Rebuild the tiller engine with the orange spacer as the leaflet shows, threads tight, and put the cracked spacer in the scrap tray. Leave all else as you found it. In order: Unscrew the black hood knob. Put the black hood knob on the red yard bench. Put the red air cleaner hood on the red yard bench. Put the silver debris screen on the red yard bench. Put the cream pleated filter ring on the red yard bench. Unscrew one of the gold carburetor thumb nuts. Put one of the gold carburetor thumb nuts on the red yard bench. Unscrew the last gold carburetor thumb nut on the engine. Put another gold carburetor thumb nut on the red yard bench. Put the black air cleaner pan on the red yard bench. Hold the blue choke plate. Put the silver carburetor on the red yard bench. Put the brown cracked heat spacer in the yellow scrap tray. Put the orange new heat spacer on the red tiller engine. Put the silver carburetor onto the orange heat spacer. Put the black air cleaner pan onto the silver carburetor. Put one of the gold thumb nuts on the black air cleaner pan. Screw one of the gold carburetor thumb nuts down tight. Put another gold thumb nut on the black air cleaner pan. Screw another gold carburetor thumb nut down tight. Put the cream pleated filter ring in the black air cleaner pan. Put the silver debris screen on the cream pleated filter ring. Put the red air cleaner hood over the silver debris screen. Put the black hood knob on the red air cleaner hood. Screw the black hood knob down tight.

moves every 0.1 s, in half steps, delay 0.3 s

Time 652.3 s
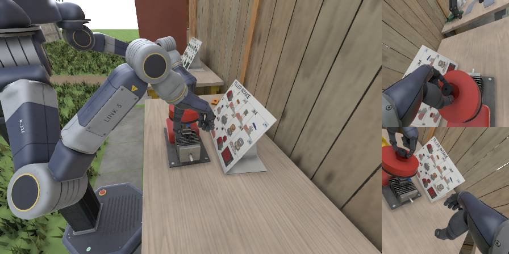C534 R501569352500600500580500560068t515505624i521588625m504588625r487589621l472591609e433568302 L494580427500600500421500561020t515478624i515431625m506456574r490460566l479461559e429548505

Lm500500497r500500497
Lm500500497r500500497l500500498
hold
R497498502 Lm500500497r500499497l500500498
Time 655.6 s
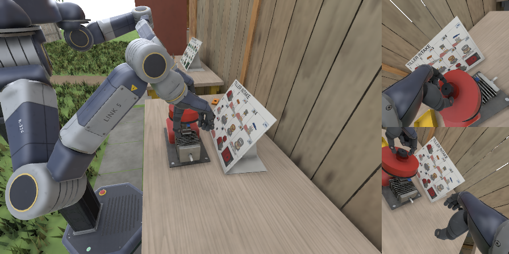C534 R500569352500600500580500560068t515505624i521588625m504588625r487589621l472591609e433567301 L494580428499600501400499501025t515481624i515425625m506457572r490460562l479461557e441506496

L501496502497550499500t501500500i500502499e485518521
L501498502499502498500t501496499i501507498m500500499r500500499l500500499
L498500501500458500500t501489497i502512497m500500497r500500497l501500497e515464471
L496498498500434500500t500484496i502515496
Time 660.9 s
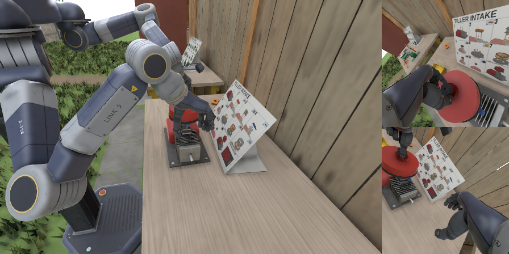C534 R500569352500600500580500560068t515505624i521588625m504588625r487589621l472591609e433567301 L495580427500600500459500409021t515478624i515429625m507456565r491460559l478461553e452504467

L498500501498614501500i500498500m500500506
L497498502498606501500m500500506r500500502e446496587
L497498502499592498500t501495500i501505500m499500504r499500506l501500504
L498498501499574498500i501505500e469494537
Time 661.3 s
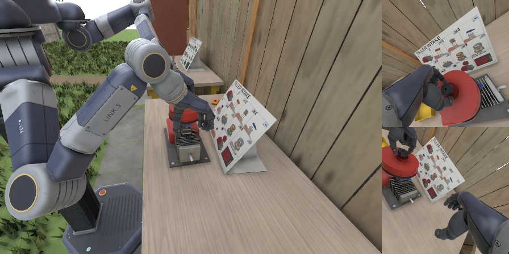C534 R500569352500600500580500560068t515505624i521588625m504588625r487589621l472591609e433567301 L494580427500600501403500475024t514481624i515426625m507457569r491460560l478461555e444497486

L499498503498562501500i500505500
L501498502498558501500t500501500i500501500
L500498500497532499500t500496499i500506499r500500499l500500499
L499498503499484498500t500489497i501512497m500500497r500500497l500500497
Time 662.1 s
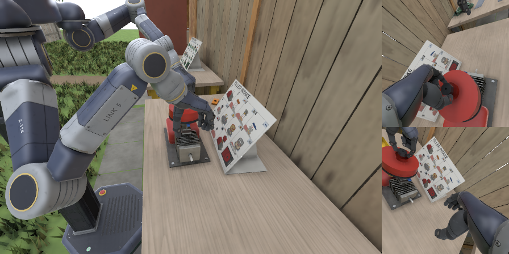C534 R500568352500600500580500560068t515505624i521588625m504588625r487589621l472591609e433567301 L494580428500600500411500546017t515476624i515430625m506457572r490460564l479461558e433497502

L498498501502392499500t503491498i501509498m501500497r500500497l500500498
L499498498502384499500t502492499i500506499m501500497l500500498e559514403
L499500498502382499500t502491498i500507498m500500497r500499497l500500498e551508394
L497498499502382499500t503489498i501509498m500500497l500499498e541514397
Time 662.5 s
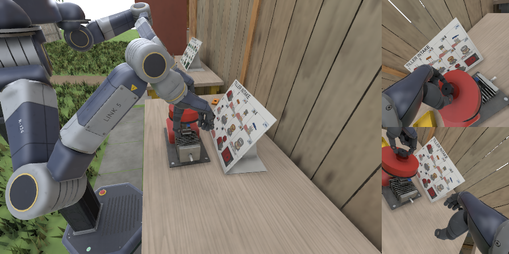C534 R500568352500600500580500560068t515505624i521588625m504588625r487589621l472591609e433567301 L494580428499600499402499482017t515476624i516431625m506457568r490460561l479460555e440502496

L498498501501382502500t504487497i501511498m500499498r500499498
L498500501501396502500t505486497i502513497r500499498l500499499e522528424
L496500500501420502500t505485496i502514496m500499499l500499499e509498437
L497498499500452500500t504483496i502516496m500499499r500499499
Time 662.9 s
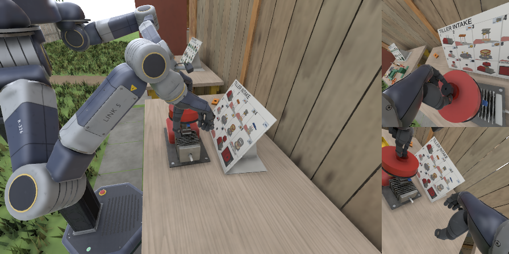C534 R500568352500600500580500560068t515505624i521588625m504588625r487589621l472591609e433567301 L494580427501600500452500412017t514476624i515431625m507457564r490459558l478460552e451505475

L498498501500480500500r500498499e501496480
hold
Lt504486497i502513497
Lt503492499i501508499
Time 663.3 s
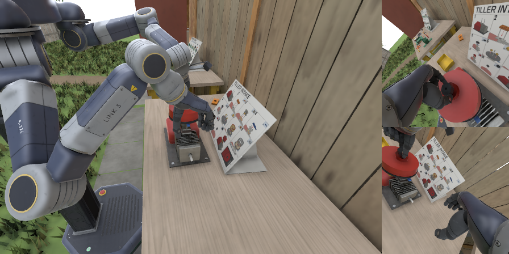C534 R500569352500600500580500560068t515505624i521588625m504588625r487589621l472591609e433567301 L494580427500600501501501400017t515475624i515431625m507455563r490458556l478458551e454508462

L498498501498502501500t501496499i500504499
L498500501498506501500t499500500i500501500
L498500501499534498500t500501500i500499500
L498498501499576498500t500502500i500498500e488470541
L498498501500604500500t500504500i500497500
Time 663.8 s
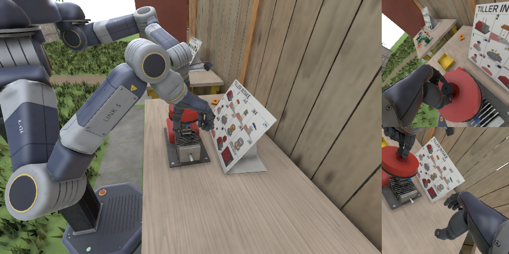C534 R500568352500600500580500560068t515505624i521588625m504588625r487589621l472591609e433567301 L494579427500600500501500400018t515476624i515431625m507455563r490457556l478458551e454507462

L497500502500614500500i500497500e471460573
L497500502500618500500t500503500m500500501r500500501
L494498502500618500500m500501505r500501502l500501501e454474594
L496498500500614500500m500502507r500502506l501502505
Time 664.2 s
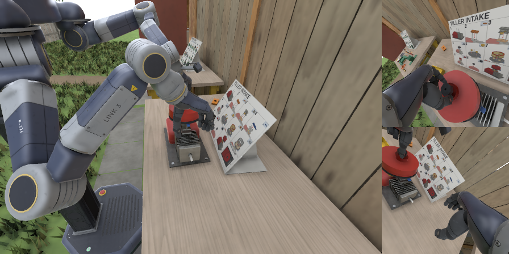C534 R500569352500600500580500560068t515505624i521588625m504588625r487589621l472591609e433567301 L495580427500600500453500412022t515478624i515428626m507455563r490457556l478458551e451502470

L497498502500608500500i500499500m500501507r500501504l500501504e448496586
L497498502497596499500t500495500i500506500m500500507r500502508l501501507
L497498502497576499500e464492544
L498500501498562501500i500506500
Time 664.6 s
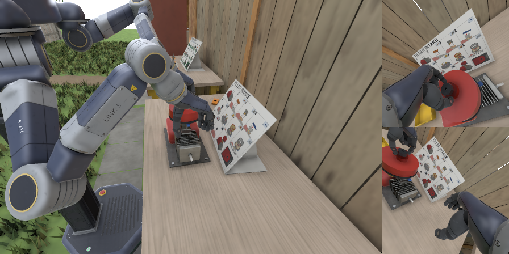C534 R500568352500600500580500560068t515505624i521588625m504588625r487589621l472591609e433567301 L494580427500600501402500481025t515481624i515426626m507456567r490458558l478460553e442496489

L500500500498558501500t501500500i501504499
L500498500497542499500t501495499i502509498m499500499r500500499l500500499e489522524
L499496503499498498500t501488497i502514496m500500497r500500497l500500497e500502500
L497498502500456500500t501483496i502516496e511492484
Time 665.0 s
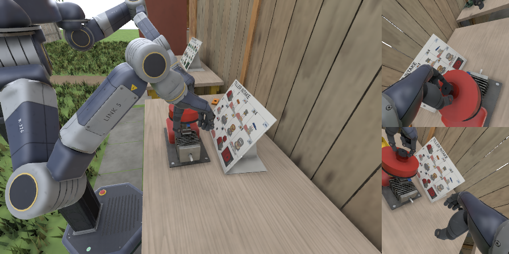C534 R500568352500600500580500560068t515505624i521588625m504588625r487589621l472591609e433567301 L494580427500600501409499541020t515477624i514429626m507457574r491460566l479461560e434495500

L497498502500434500500m500500497r500500497l501500497
L498498501500424500500i502516496m500500497r500500497
L498498501500416500500m500500497l501499498
L498498501500400500500m500500497r500500497l500500498e549504425
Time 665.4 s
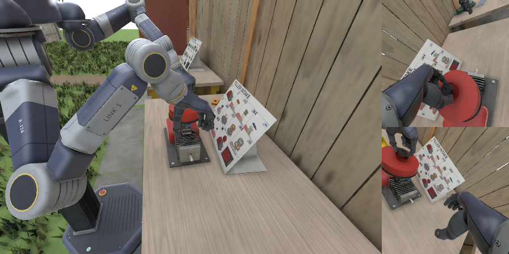C534 R500569352500600500580500560068t515505624i521588625m504588625r487589621l472591609e433567301 L494580427499600500410499543016t515475624i516432625m507456572r491460564l479461557e434496501

L498498501502388499500m500500497l500500498
L498498501502382499500m500500497r499500497l500500498e552520403
L498498501500382500500t501486497i501514496m500500497r499499498l500499498e543524404
L497498502500382500500t502487497
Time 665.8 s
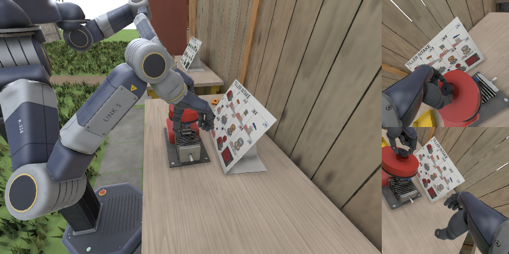C534 R500568352500600500580500560068t515505624i521588625m504588625r487589621l472591609e433567301 L494580427499600499402499480016t515475624i516432625m507456568r491460560l479460555e442496490

L497498502500388500500t502491498i501509498e528540422
L496498500501410502500t501498500i501502500m500500501r500501500l500501501
L496498500501454502500t500501500i501499500r500501501
L496500500500530500500t500502500i500498500
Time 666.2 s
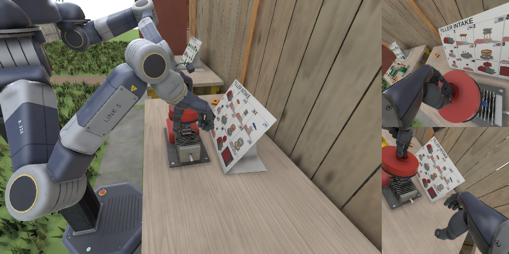C534 R500569352500600500580500560068t515505624i521588625m504588625r487589621l472591609e433567301 L495580427501600500454500411016t515476624i515432625m507456564r490460558l479459552e451502470

L497498502500592500500t500503500i500497500e483464551
L497498502498616501500t500505500i500496500m500500501r500500501l501500501
L497498502498618501500i500496500m500500505r500500502l501500502e465460582
L498500501500618500500m500500506r500499505l500500502
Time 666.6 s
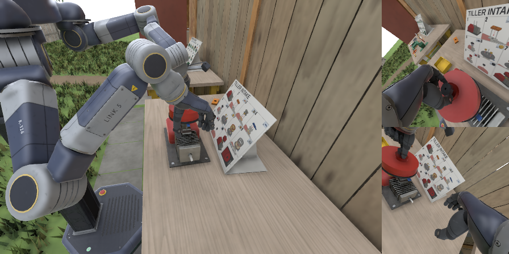C534 R501569352500600500580500560068t515505624i521588625m504588625r487589621l472591609e433567301 L494580427500600500481500402019t515477624i516430626m507456565r490461558l478460553e453505465

L497500499500616500500i499499500m500500506e452484595
L497498499497610499500m500500504r500499503l500500502e447492591
L497498502497602499500t500496500i499504500m500500503r500500503l501500504
L497498502497586499500t500495500i500506500e459496555
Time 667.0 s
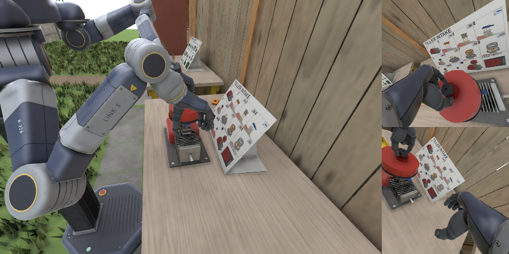C534 R500568352500600500580500560068t515505624i521588625m504588625r487589621l472591609e433567301 L494580428499600501412500453026t515482624i516425626m507457570r490461561l479461555e446497482

L498498501497568499500t500495500i500506500e472490530
L501498502499558498500t500496500
L500498500499552498500t501499500i501504499
L498498501497516499500t501494499i502510498m500500498r500500498l500500499
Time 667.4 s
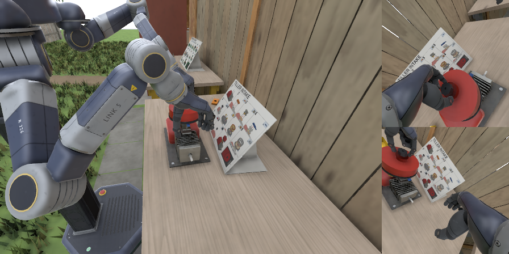C534 R500568352500600500580500560068t515505624i521588625m504588625r487589621l472591609e433567301 L494580427499600501404499527022t515479624i515428626m507457574r490460566l479461559e435496498

L497498502498472501500t500488497i502514496m500500497r500500497l500500497e507492488
L496500500501442502500t500485496i502515496m500500497r500500497e518508484
L497498499502426499500t501485496i502517495m500500497r500500497l501500498e529540486
L498498501501420497500m500500497r500500497l501499498
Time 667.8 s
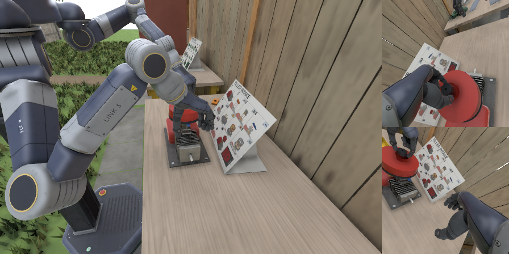C534 R500569352500600500580500560068t515505624i521588625m504588625r487589621l472591609e433567301 L494580427500600500416500555019t516477624i515430626m507457574r490460566l479461559e433497503

L499498503499406498500t504486497m500500497r500500497l501499498
L499498503500390500500m500500497r500500497l500500498e556506414
L498498501502384499500m500500497r500499497l500500498
L498498501503382501500e549514395
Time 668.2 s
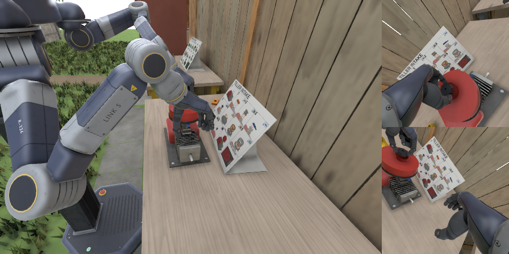C534 R500568352500600500580500560068t515505624i521588625m504588625r487589621l472591609e433567301 L494580427500600500400500508016t513475624i516432625m507456569r490460562l479460556e438502498

L498498501501382502500t503484496i501515496m500500497r500499498l500499498e538516400
L498498501500384500500
L496498500500402500500e519524430
L496498500501426502500t504485496m500499499r499499499l500499499e510502441
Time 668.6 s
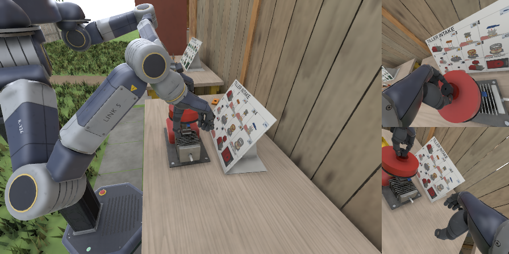C534 R500569352500600500580500560068t515505624i521588625m504588625r487589621l472591609e433567301 L494580428500600500429500430017t514476624i516432625m507456566r490459558l479460553e449504479

L496498500500458500500
L496498500500486500500
L496498500500498500500r500498499
hold
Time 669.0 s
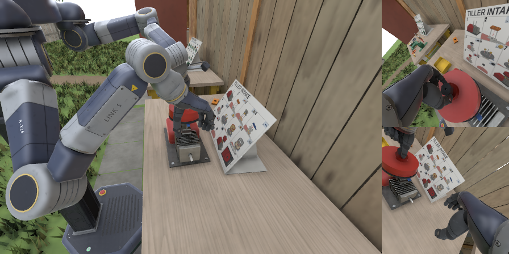C534 R500569352500600500580500560068t515505624i521588625m504588625r487589621l472591609e433567301 L494580428500600500494500400017t515475624i515432625m507456563r490459557l479459551e453507463

Lt501488497i502514497r500499500
L498498501500502500500t501495499i501506499r500501500
L498498501500508500500t500501500i500499500
L498498501500542500500t500502500i500499500r500501500
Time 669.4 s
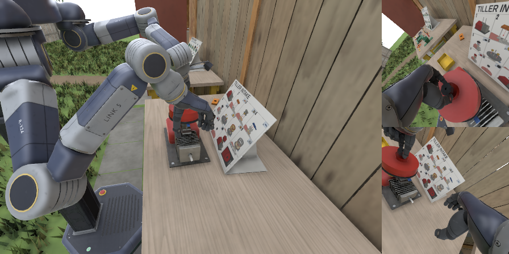C534 R500568352500600500580500560068t515505624i521588625m504588625r487589621l472591609e433567301 L494580427500600500501500400017t516475624i515431625m507455563r490457556l478458551e454508462

L498498501500584500500t500503500i500498500e485466547
L497498502499608498500t500504500i501497500
L495498503500616500500t500504500i500497500e468460580
L497498502500616500500m500501504r500502502l500502503
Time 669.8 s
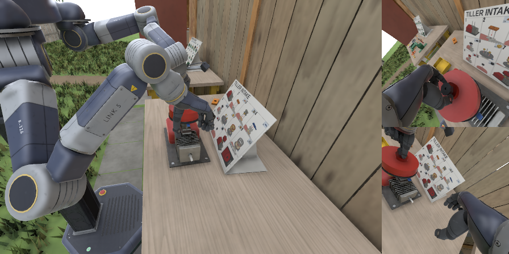C534 R500569352500600500580500560068t515505624i521588625m504588625r487589621l472591609e433567301 L494580427500600500478500402020t516477624i514428626m507455563r490458556l478458551e453507464

L498498501500616500500i500499500m500501506r500501506l500501503e454478594
L498498501498612501500t499501501m500500506r500500505l501502506e448486593
L497498502498606501500m500500506r500500503l500500504
L497498502497592499500t499495500i500506500m499500506r500500505l501501505e454500565
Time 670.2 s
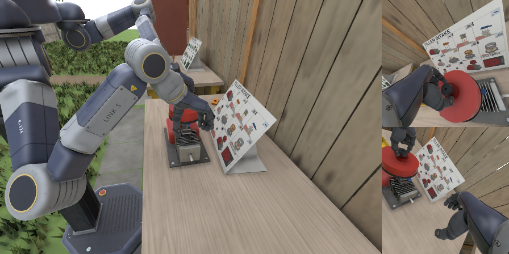C534 R500568352500600500580500560068t515505624i521588625m504588625r487589621l472591609e433567301 L494580427500600501411500455025t516481624i514425626m507456565r490460557l478459552e447498481

L497500502497574499500t500494500e466490539
L501498502499562498500t500494500i500506500m500500502
L501498502499558498500t500498499r500500501
Lt500494498i501508498m500500498r500500499l500500499
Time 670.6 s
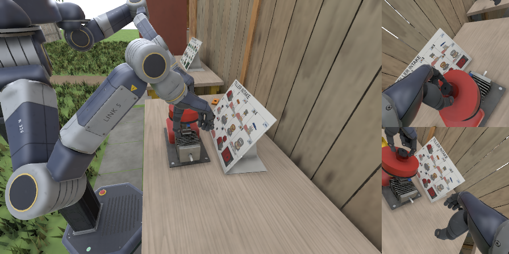C534 R500569352500600500580500560068t515505624i521588625m504588625r487589621l472591609e433567301 L494580427499600501404499528022t515479625i515427626m506457573r490460564l479460559e436496498

L499498503498484501500t501487497i502513496m500500497r500500497l500500497
L498500501500446500500t501485497i502515496m500500497e516490478
L498498501500428500500i502515496m500500497r500500497l501500497
L498498501499420498500t502484496i502516496m500500497r500500497
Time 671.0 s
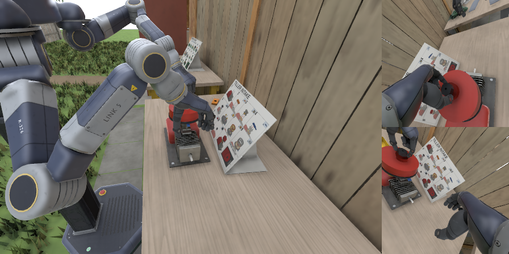C534 R500568352500600500580500560068t515505624i521588625m504588625r487589621l472591609e433567301 L494580427500600500416500555017t515476624i515431625m506457573r490460565l479461559e432498503

L498498501500408500500m500500497l501499498e544498436
L498498501500394500500m500500497r500500497l500500498
L500498500502384499500t502485497m500500497l500500498e554512403
L498498501502380499500t502486497i502514496m500500497r500499497l500500498
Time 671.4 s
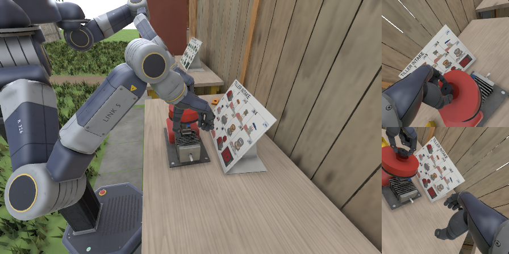C534 R500568352500600500580500560068t515505624i521588625m504588625r487589621l472591609e433567301 L494580427500600500400500502016t515475624i516432625m506457569r490460561l479461556e437497497

L498498501500380500500t502487497i501513497m500500497l500499498e541528405
L498498501500382500500t502489498i500510498m500499498
L496498500501398502500t501495499i500505499m500499500
L496500500501422502500t501500500i501500500m500500502r500501501l500501501e514530451
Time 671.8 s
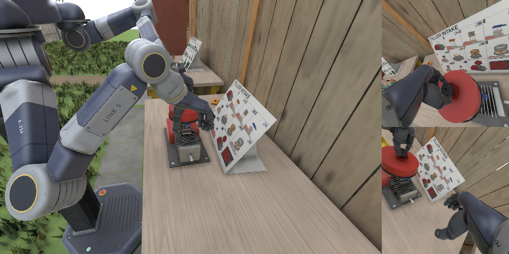C534 R500569352500600500580500560068t515505624i521588625m504588625r487589621l472591609e433567301 L494580427500600500434500425016t514475624i516432625m506457565r491459558l479460553e448500478

L497500502500482500500t500502500i501499500
L498498501500560500500t500503500i500498500
L497498502500604500500t500504500i500497500e479462563
L497498502500616500500t500505500i500495500m500501502r500500502l501500502
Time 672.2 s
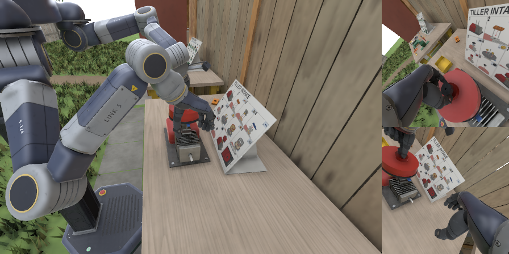C534 R501569352500600500580500560068t515505624i521588625m504588625r487589621l472591609e433567301 L495579427500600500494500400018t514476624i515430626m506456565r491460558l479460553e453507463

L496500500500618500500t501503500m500501505r500500504l500500503e463466586
L497500499498618501500m500500506r500501503l500501503
L497498502498614501500m500499505l500501503e448484593
L497498502500608500500m500499503r500500502
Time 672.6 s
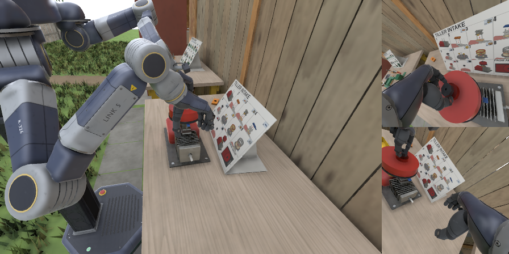C534 R500568352500600500580500560068t515505624i521588625m504588625r487589621l472591609e433567301 L494579427500600500426500432025t514481624i515426626m506457567r491460559l479461554e449501475

L497498502499596498500t500495500i499506499m500500502r499499504l500499503e453502568
L498498501497578499500e464494544
L498498501498564501500t500495500i500506500
L500498500498558501500t500501500i501500500r500500501
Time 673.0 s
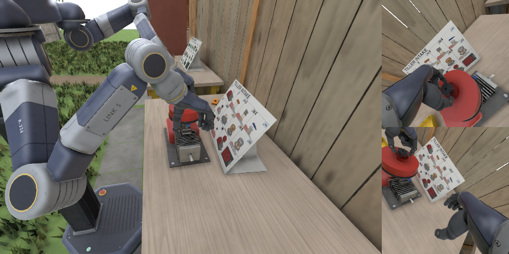C534 R500568352500600500580500560068t515505624i521588625m504588625r487589621l472591609e433567301 L494580427500600501401499510026t515481624i515425626m506456573r491461563l479462558e439497494

L500498500497540499500t500496499i501505499l501500499e490520521
L499498503499496498500t500490498i501511498m500500497r500500497l501500497e500500500
L497500502500454500500t500493499i501507499e512498485
L498500501500430500500m500500497r500500497l501500497e524528485
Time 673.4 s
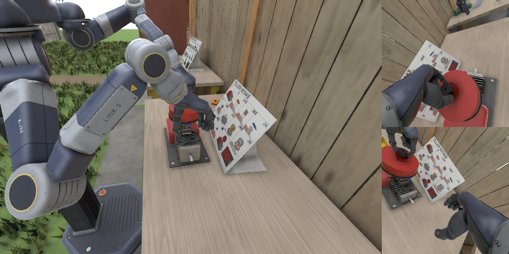C534 R500569352500600500580500560068t515505624i521588625m504588625r487589621l472591609e433567301 L494579427499600500416499555020t515478624i515429625m506457574r490460566l478461560e433497502

L499498503499420498500t501495499m500500497r500500497l500500498e532538479
L499498503499410498500t501493498i500508498m500500497l500500498
L498500501500396500500t501495499i500506499m500500497r500500497l500500498e556510421
L498498501500386500500m500500497r500499497l501499498
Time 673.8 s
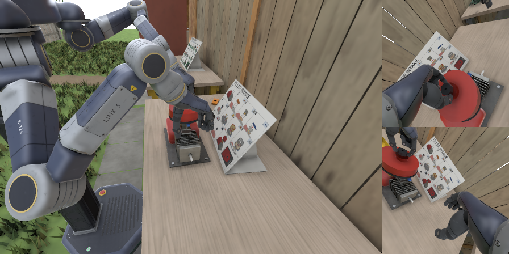C534 R500569352500600500580500560068t515505624i521588625m504588625r487589621l472591609e433567301 L494579427499600500402499522018t515476624i516430625m507457570r490460562l479460556e435500501

L498498501503382501500t501493499i500506499m500500497l500499498e552514400
L497500502501382502500t501491498i500508498m500500497r500499498l500499498e543510396
L497498502500382500500t502489498i501510498m500499498r500499498
L497498502501392502500t502488497i501511497m500499498l500499499e524530423
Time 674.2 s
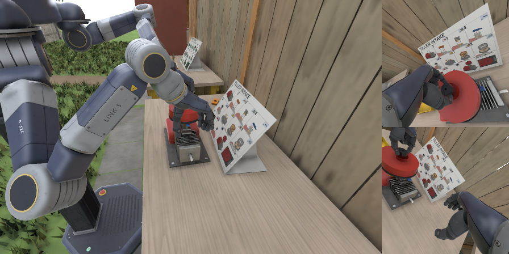C534 R500569352500600500580500560068t515505624i521588625m504588625r487589621l472591609e433567301 L494579427500600499416500445019t515477624i516430625m507457566r490460559l479460553e446504487

L494500502501416502500t502486497i502513497m500499499r500499499l500499499e513506435
L494500502502446499500t502485496i502515496r499499499e504490455
L496498500500476500500t501488497i501512497r499499499
Lt501490498i500511497r500499499
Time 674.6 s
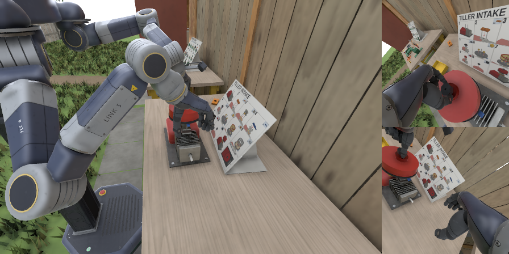C534 R500569352500600500580500560068t515505624i521588625m504588625r487589621l472591609e433567301 L495579427500600500484500401018t515476624i515431625m507456563r490459557l478458552e453508467

Lt501489498i501513497
Lt501487497i501515496
L496498500500504500500t501492498i501508498
L496498500500506500500t500499500i500501500
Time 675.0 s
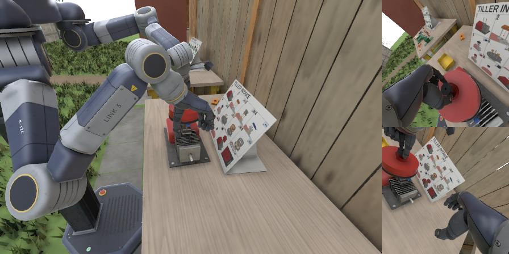C534 R500569352500600500580500560068t515505624i521588625m504588625r487589621l472591609e433567301 L494579427500600500502500400018t516476624i515430625m507455563r490457556l478458551e454507462

L496498500500526500500t500501500i500498500
L497498502500568500500t499503500i500498500e489472535
L498498504500602500500t499504500i500497500
L498498504500614500500i500498500m500500501r500501501e472460575
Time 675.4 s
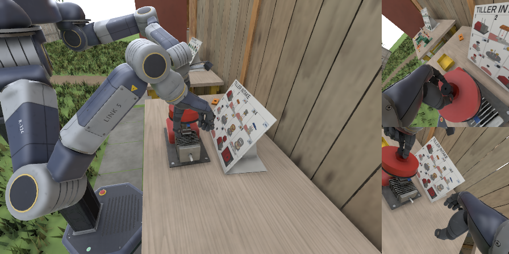C534 R500569352500600500580500560068t515505624i521588625m504588625r487589621l472591609e433567301 L494579427500600500497500400019t516476624i515429625m507455563r490457556l478458551e453507462

L498500501498616501500t500503500i500498500m500501505r500501502l500501501e463462583
L497500499498618501500m500502507r500502506l501502505
L496498500499616498500t499501500i500499500m500501507r500501504l500501504e450486596
L497498502499608498500m500500506l501501505
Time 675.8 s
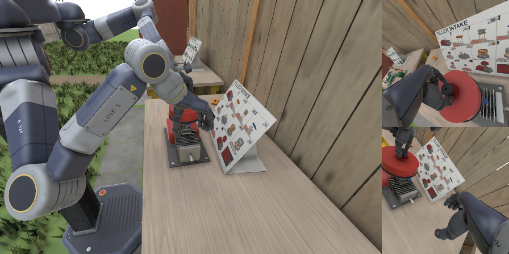C534 R500568352500600500580500560068t515505624i521588625m504588625r487589621l472591609e433567301 L494579427500600500429500429024t516480624i515426625m507455564r490458556l478458551e450500473

L497498502498598501500t500495500i500504500r500500505l501501505e452500574
L498498501497582499500e461492547
L501498502497566499500t500496500i500504500
L501498502497560499500t500497500i500504500
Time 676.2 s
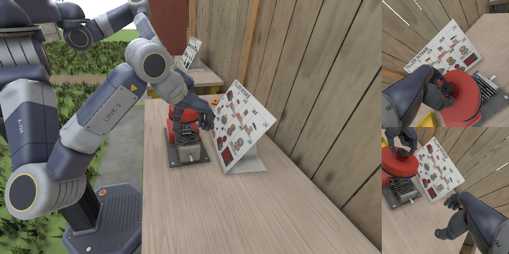C534 R500568352500600500580500560068t515505624i521588625m504588625r487589621l472591609e433567301 L494580427499600501400499506025t515481624i515425625m507457573r490459561l479460557e439496493

L500496500499548498500e489520524
L498498501499504498500t500492498i501509498m500500498r500500498l500500498e499502503
L497500502500460500500t500485496i502514496m500500497r500500497e511492484
L498500501500434500500t500484496i502515496m500500497l501500497
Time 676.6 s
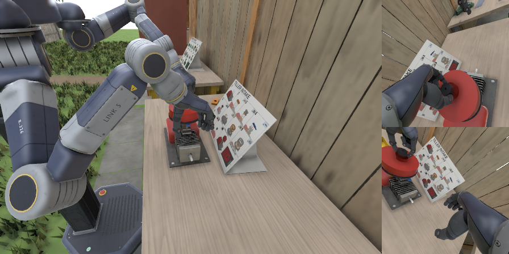C534 R500569352500600500580500560068t515505624i521588625m504588625r487589621l472591609e433567301 L494579427500600500416500554018t516476624i515430625m507457574r490459565l479461560e433497502

L498498501500424500500t502484497i502516496m500500497r500500497
L498498501500418500500m500500497r500500497l501500497
L501498502500402500500m500500497e549504428
L499498503500388500500t503485496m500500497r500500497l500500498
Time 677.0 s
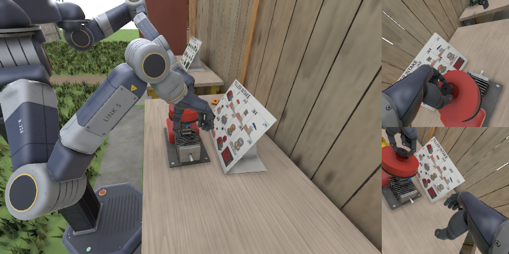C534 R500568352500600500580500560068t515505624i521588625m504588625r487589621l472591609e433567301 L494580427500600500403500525015t514474624i516431625m507457570r490460563l479461557e435496499

L498498501502382499500i501514496m500500497l500500498e552516403
L498500501502382499500t502486496i501513497m500500497r499499497l500500498
L498498501502382499500t502487497i501512497l500499498e537536410
L497498502500386500500t502491498i501508498
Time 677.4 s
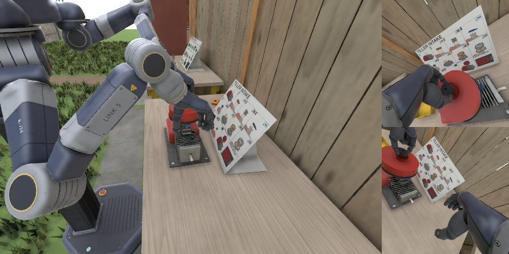C534 R500568352500600500580500560068t515505624i521588625m504588625r487589621l472591609e433567301 L494579427500600499413499451016t515475624i516432625m507457566r491460559l479461554e444497485

L497500502500408500500t501497500i501503500m500500501r500500501l500500501e519534440
L497500502501448502500t500501500i500499500
L497498502498522501500t501502500i500498500r501501501
L497500502498586501500t501503500i500497500e485468550
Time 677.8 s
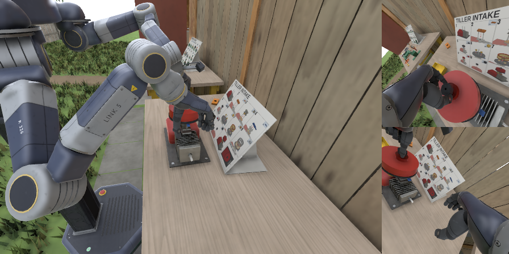C534 R500569352500600500580500560068t515505624i521588625m504588625r487589621l472591609e433567301 L494579427501600500480500402016t514475624i515431625m507457564r490459557l479460552e452504467

L497498502500614500500t500505500i500496500m500500501r500500501
L496498500500618500500t500505500i500496500m500500505r499500503l500500502e466464581
L497500499500618500500i500498500m500500506r500501503l500500503e459472588
L497500499500616500500t500501500m500500506r500501503l500500503e452482595
